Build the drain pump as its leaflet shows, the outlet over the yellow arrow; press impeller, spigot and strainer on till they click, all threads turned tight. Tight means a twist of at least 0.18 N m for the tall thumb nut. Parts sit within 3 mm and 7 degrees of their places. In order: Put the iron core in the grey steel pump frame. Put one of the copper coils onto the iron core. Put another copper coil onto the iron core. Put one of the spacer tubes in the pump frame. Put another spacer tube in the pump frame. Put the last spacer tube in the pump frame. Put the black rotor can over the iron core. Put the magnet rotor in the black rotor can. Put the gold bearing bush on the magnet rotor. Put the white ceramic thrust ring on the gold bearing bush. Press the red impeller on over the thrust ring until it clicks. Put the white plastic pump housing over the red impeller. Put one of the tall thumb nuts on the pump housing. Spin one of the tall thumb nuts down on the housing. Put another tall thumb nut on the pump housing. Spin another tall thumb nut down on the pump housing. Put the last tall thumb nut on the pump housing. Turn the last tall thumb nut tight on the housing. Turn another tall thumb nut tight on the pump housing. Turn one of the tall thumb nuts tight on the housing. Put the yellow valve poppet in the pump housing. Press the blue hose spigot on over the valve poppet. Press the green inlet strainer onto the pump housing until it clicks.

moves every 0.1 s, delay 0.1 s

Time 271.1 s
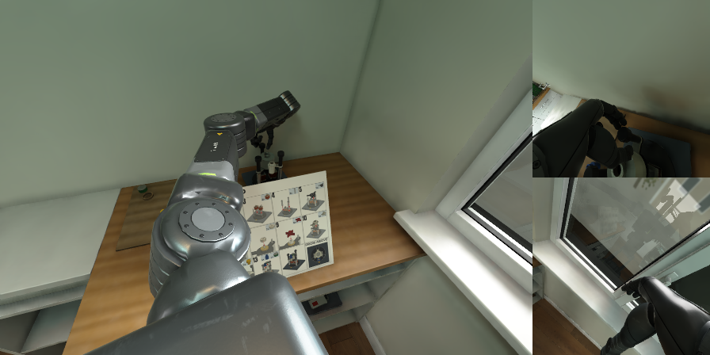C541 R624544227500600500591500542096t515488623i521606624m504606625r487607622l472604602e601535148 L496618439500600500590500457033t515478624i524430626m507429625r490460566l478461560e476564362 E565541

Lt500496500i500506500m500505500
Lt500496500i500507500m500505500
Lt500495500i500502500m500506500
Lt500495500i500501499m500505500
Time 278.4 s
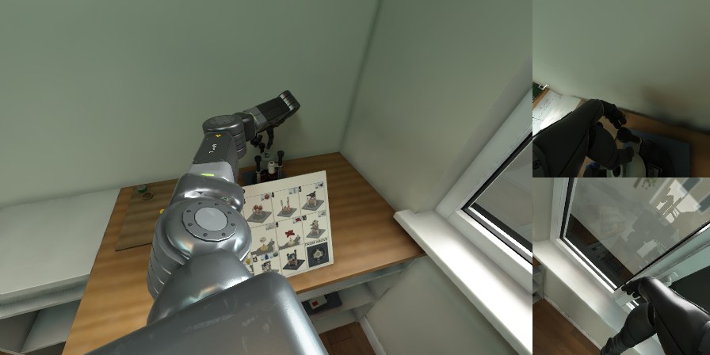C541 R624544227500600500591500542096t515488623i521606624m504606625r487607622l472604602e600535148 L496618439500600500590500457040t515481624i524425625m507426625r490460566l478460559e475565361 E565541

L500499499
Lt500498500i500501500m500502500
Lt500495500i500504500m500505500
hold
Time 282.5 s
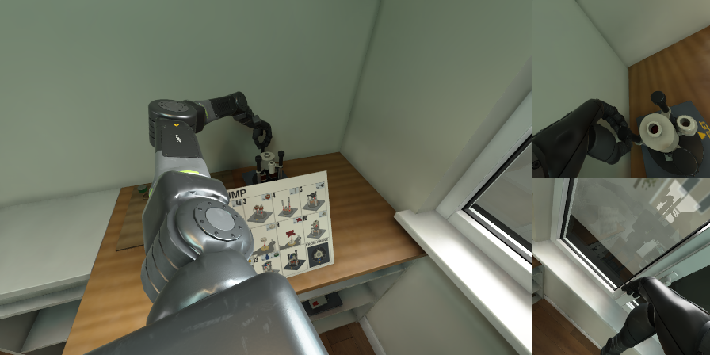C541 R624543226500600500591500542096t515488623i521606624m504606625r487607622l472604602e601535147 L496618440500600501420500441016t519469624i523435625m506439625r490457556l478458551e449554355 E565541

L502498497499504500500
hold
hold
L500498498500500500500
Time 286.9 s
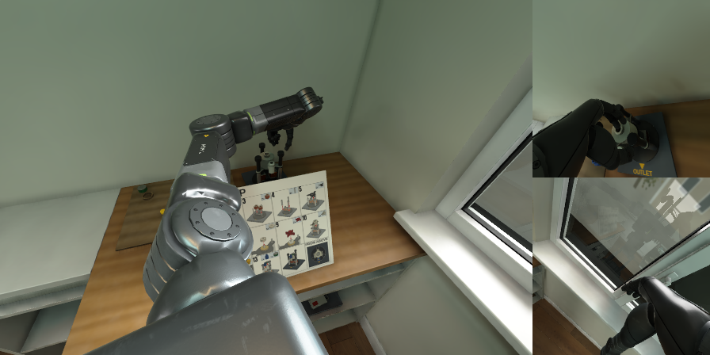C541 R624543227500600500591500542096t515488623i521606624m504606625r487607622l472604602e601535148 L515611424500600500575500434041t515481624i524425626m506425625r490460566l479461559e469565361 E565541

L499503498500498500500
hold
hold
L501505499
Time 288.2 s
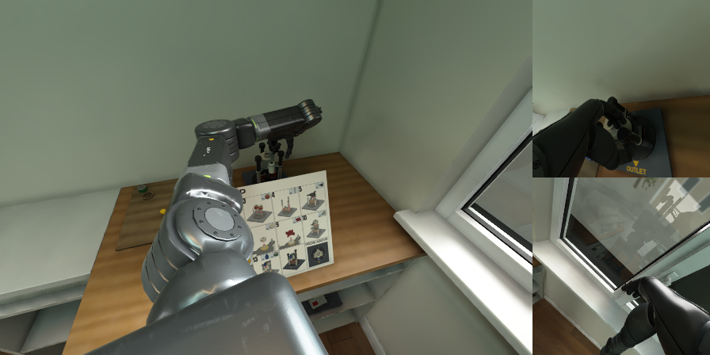C541 R624543227500600500591500542096t515488623i521606624m504606625r487607622l472604602e601535148 L515618424500600500576500435041t515481624i524425626m506426625r490460566l479461559e470567361 E565541

Li500506500m500505500
Lt500496500i500506500m500505500
Lt500496500i500506500m500505500
Li500506500m500505500
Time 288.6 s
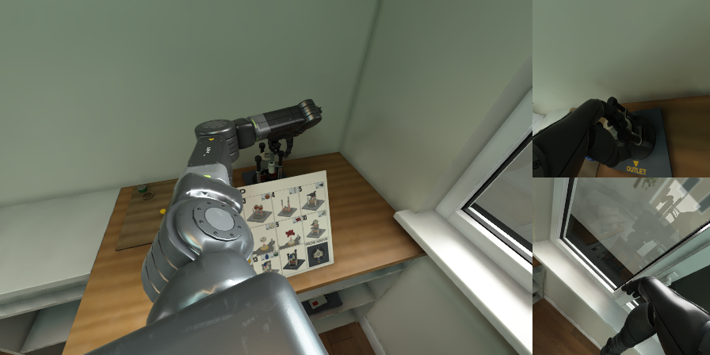C541 R624543227500600500591500542096t515488623i521606624m504606625r487607622l472604602e601535148 L515618424500600500576500435026t515475624i524435626m506433625r490460566l479461559e470567361 E565541

Lt500496500m500505500
Lt500496500i499501499m500505500
Lt500496500m500505500
Lt500495499i499506499m500502499
Lt501485495i499511497m500507496r500500497l500500498
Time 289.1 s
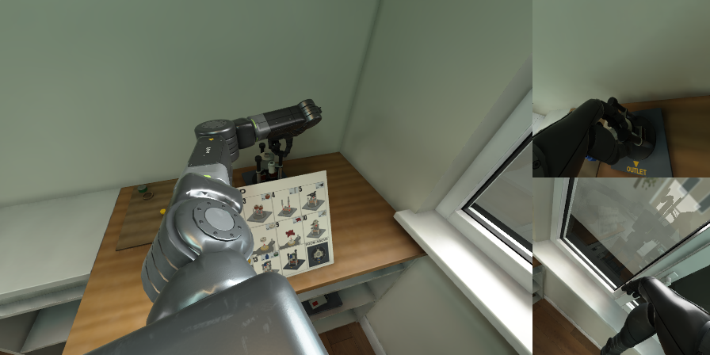C541 R624543227500600500591500542096t515488623i521606624m504606625r487607622l472604602e601535148 L515618424500600500576500435020t516472625i524436625m506437626r490460566l479461559e471567361 E565541

Lt501481493i498513496m500509495
L500499499500507500500i498512496r500500497l501500497
L500499499500518500500t501480494i498513496m500510496r500500497
L500498498500528500500r500500497l501500498
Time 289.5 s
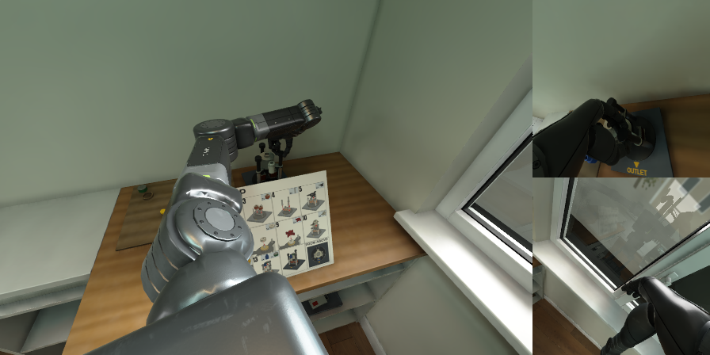C541 R624543227500600500591500542096t515488623i521606624m504606625r487607622l472604602e601535148 L515618425500600500569500428018t515471624i524438625m506438625r490460563l479461557e468566360 E565541

L500498498500531500500t502479493r500500497l500500498
L500499498500532500500r500500497l500500498
L500499498500532500500t502477492i497514495m499511495l500500498
L500498498500532499500t503476491i497515495m499512495r500499497l500499498
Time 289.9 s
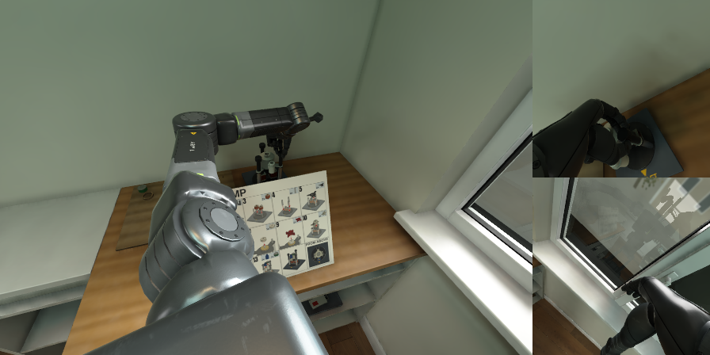C541 R624543227500600500591500542096t515488623i521606624m504606625r487607622l472604602e601535148 L515618425499600500538500407017t515470624i525438626m507438625r490460560l479461554e459562359 E565541

L500498498500532499500t503473490i497516495m499514494l500499498
L500498498500532499500
L500498498500532500500r500499499l500499499
L500498498500532500500l500499499
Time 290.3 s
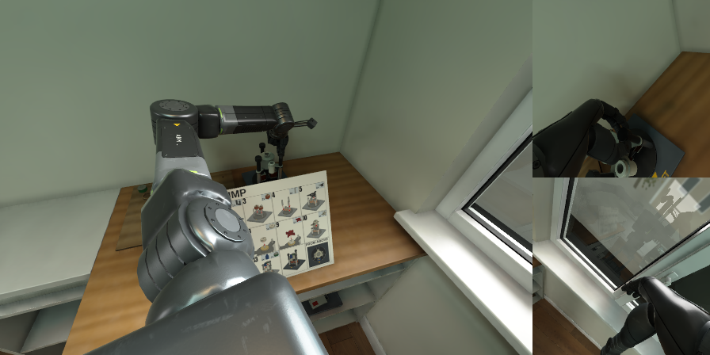C541 R624543227500600500591500542096t515488623i521606624m504606625r487607622l472604602e601535148 L515618424500600500495500400017t516470624i525438626m506438625r490459557l479460552e450554356 E565541

L500499499500532500500
L501499499500532499500i496517494r500499499
L500498498500531499500
L500498498500531500500
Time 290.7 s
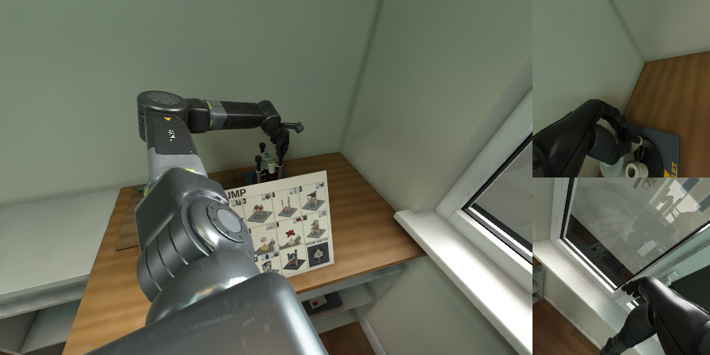C541 R624543227500600500591500542096t515488623i521606624m504606625r487607622l472604602e601535148 L515618425500600500448500414017t516470624i525437626m506438625r490458556l478459551e445548354 E565541

L500499498500532500500
L501499498500532500500
L500498498499533500500
L501498498499528500500
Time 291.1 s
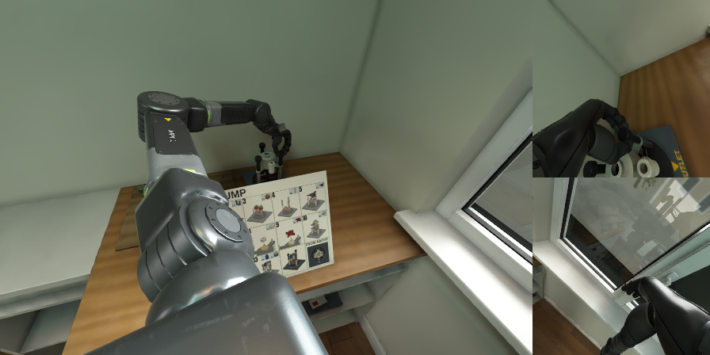C541 R624543226500600500591500542096t515488623i521606624m504606625r487607622l472604602e601535148 L515618425500600501417500444017t518470624i524437626m506439625r490458556l478459551e446550354 E565541

L501498497500521500500
L501498497500514500500t498474489m499512494r499499499
L500498497499512500500
L500498497499511500500
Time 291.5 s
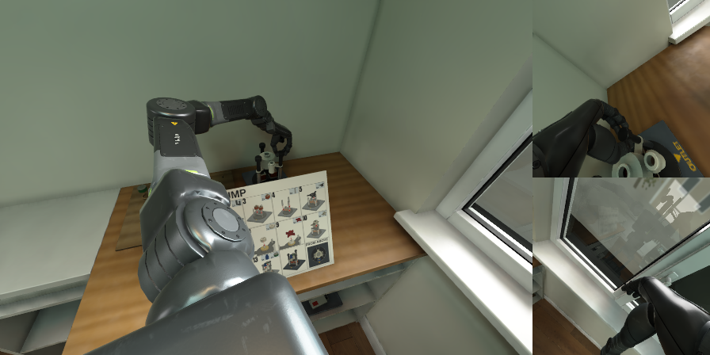C541 R624543226500600500591500542096t515488623i521606624m504606625r487607622l472604602e601535147 L515618425500600501407500462017t519470624i524437626m505440625r490458556l478459551e448553355 E565541

L500498497500511500500
L500498497500511500500t496474490m501511495
L500498497499511500500
L500498497499511500500
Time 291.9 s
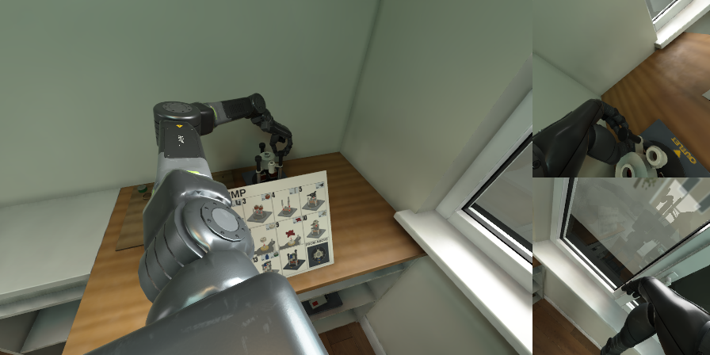C541 R624543226500600500591500542096t515488623i521606624m504606625r487607622l472604602e601535147 L515618425500600501403500477017t519470624i524437626m506440625r490457556l478459551e452556357 E565541

L500498497499512500500
L500498497500512500500
L500498496500511500500t495474490
L500498497500515501500
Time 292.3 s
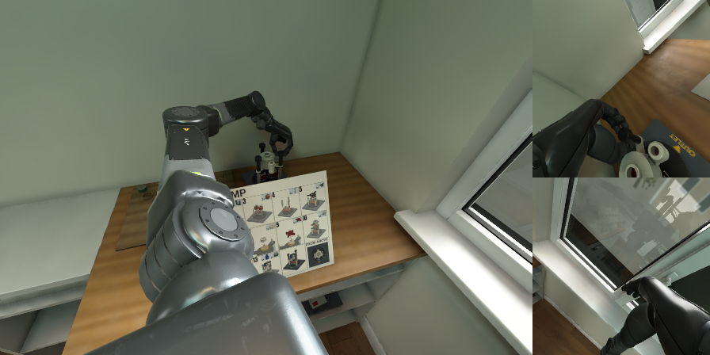C541 R624543226500600500591500542096t515488623i521606624m504606625r487607622l472604602e601535147 L515618425501600501400501492017t519470624i524437626m506440625r490457556l478459551e455559358 E565541

L499498498499523501500
L499498497499524501500t494474490
L500498498500494500500
L500498498501485500500
